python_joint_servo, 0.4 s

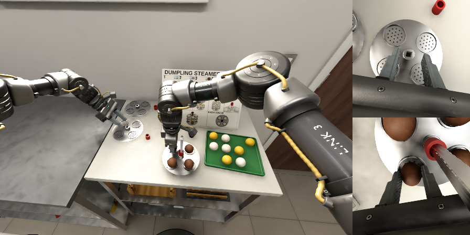R joints 100 -12 -115 81 -65 13 93, 489 57 46, 0 0 -100, -100 -1 0, 35. L joints 95 45 -116 71 -50 40 -144, 600 331 62, 0 -57 -82, -100 -1 1, 38. Torso joints 743. Base. Camera 132 8 582, 71 7 -70, 9 -100 0
right.servo_j([1.744, -0.204, -2.003, 1.422, -1.135, 0.231, 1.628])
right.gripper.move(0.035)
left.servo_j([1.654, 0.789, -2.017, 1.244, -0.875, 0.698, -2.505])
left.gripper.move(0.038)
torso.move(0.743)
base.move(0.000, 0.000, 0.000)

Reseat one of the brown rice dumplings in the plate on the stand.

right.servo_j([1.774, -0.194, -1.979, 1.442, -1.155, 0.249, 1.636])
right.gripper.move(0.031)
left.servo_j([1.654, 0.790, -2.017, 1.245, -0.875, 0.697, -2.505])
